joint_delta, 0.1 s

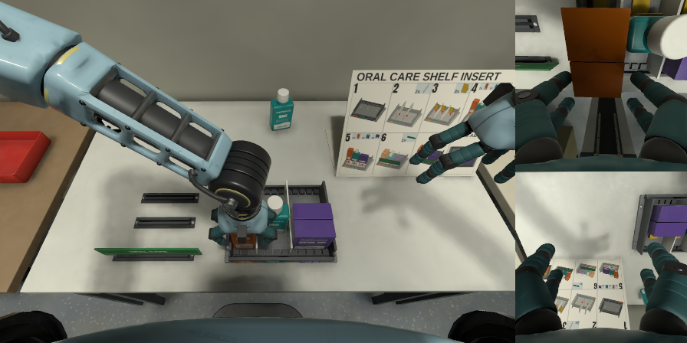R joints 111 88 -92 129 102 -104 -47, 344 -331 1154, 0 0 -100, 0 100 0, 108, tips 19 -62 131, 19 62 132, -19 61 131, -19 -60 131. L joints 116 13 -121 127 -83 58 15, 288 27 1002, 1 3 -100, 0 -100 -3, 67, tips 19 42 131, 19 -41 131, -19 -43 131, -19 43 131. Torso joints 796. Base. Head 0 57. Camera 123 -2 1483, 54 0 -84, 0 -100 0

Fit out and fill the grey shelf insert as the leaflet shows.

R498492498497499504505499i500500500m500500500r500501500 L504503505502506504497499t500499500i500499500m500500500r500500500 B500500500
